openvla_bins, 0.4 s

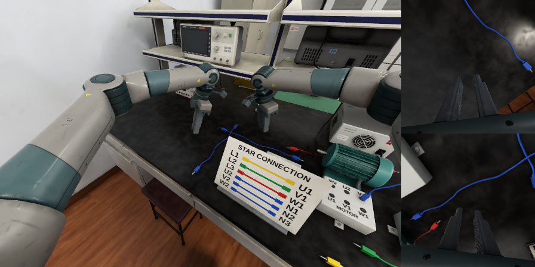R 306 -30 723, 29 67 68, -29 -62 73, 23. L -26 -21 714, -21 78 59, 26 62 -74, 23. Base. Camera 546, 0 -76 -65

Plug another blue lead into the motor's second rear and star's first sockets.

128 128 128 128 128 128 45 128 128 128 128 128 128 45 155 173 84
